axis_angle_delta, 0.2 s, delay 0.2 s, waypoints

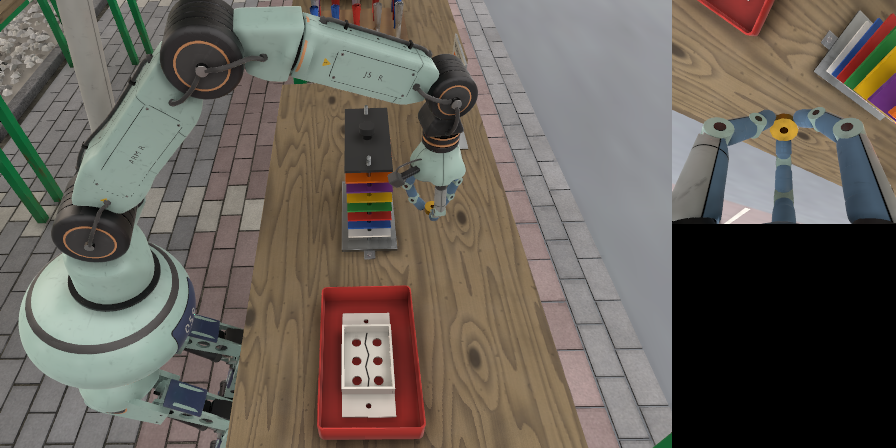R 542 73 170, 0 0 -100, -6 100 0, 24, tips 0 -18 146, 17 10 146, -19 11 146. Base. Camera 406 -568 823, -5 68 -73, 100 1 -5

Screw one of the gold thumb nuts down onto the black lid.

position: -4.1 2.3 8.4; rotation: 0.00 0.01 1.00 41.0; gripper: 0.9; thumb: 0.0 0.8 -0.3; index: -1.1 -0.7 -0.5; middle: 1.1 -0.7 -0.5
base: 0.0 0.0 0.0
